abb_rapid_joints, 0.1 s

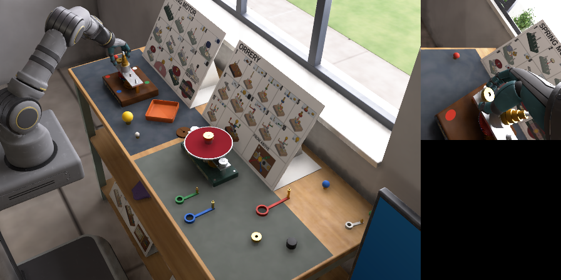R joints -18 48 36 86 -77 37 77, 490 372 88, 0 0 -100, 95 32 0, 36, tips 12 16 104, 20 64 105, 5 64 105. Torso joints 528. Base. Camera -8 -1118 1043, 39 64 -66, 86 -52 0
MoveAbsJ [-18.4,48.1,36.4,86.0,-76.7,37.3,76.8], vmax, fine, tool0;
g_MoveTo 35.9;
Set_thumb [12.2,15.7,104.3];
Set_index [20.3,64.2,105.3];
Set_middle [5.2,64.1,105.2];
Set_torso [527.9];
Set_base [0.0,0.0,0.0];

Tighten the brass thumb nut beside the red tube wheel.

MoveAbsJ [-18.4,48.9,36.6,84.5,-76.2,37.6,75.4], vmax, fine, tool0;
g_MoveTo 36.6;
Set_thumb [12.3,15.5,104.4];
Set_index [20.2,64.1,105.3];
Set_middle [5.2,64.8,105.1];
Set_base [0.0,0.3,0.0];
